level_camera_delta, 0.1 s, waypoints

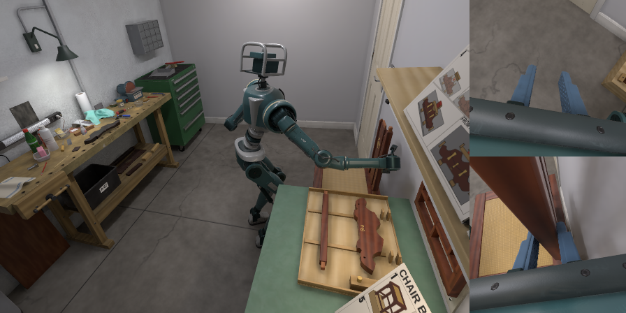R 699 862 1134, 23 61 76, 95 1 -30, 26. L 212 939 2011, 62 75 23, 20 14 -97, 33. Base. Camera 1713, -6 54 84, 99 10 0

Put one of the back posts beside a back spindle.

R503504499499500500475 L500500501500501500500 B500500500
